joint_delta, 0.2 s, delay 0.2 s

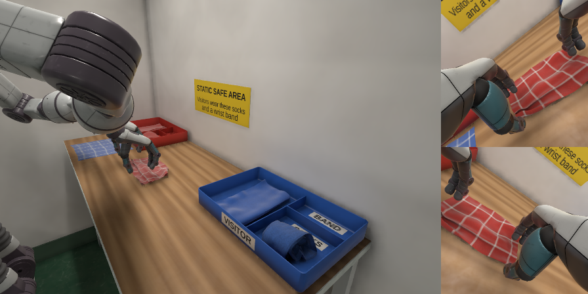R joints 79 45 -112 124 19 -72 101, 515 -103 69, 1 0 -100, 100 -1 1, 58, tips 21 19 153, 30 98 155, 6 97 155. L joints 30 40 -52 122 13 -77 53, 531 86 71, 2 -1 -100, -99 14 -2, 59, tips 21 -18 153, 30 -97 154, 6 -97 154. Torso joints 570. Base. Camera 262 -967 477, 56 75 -36, 80 -59 1

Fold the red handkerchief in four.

R515496509468542536467499t500500500i500500500m500500500 L524483504469523486491501t500500500i500500500m500500500 B500500500
